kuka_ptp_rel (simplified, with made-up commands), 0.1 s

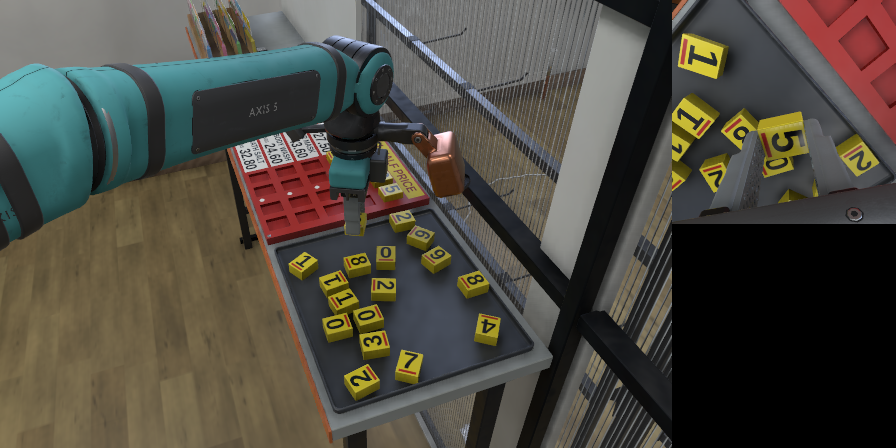R joints -54 7 99 0 74 64, 450 536 69, 0 0 -100, 18 98 0, 33. Camera 449 -105 606, -3 76 -65, 100 1 -4

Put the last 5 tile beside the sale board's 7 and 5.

PTP_REL {A1 -0.46, A2 1.13, A3 -1.47, A4 0.13, A5 0.47, A6 7.23}
GRIP(23.0)
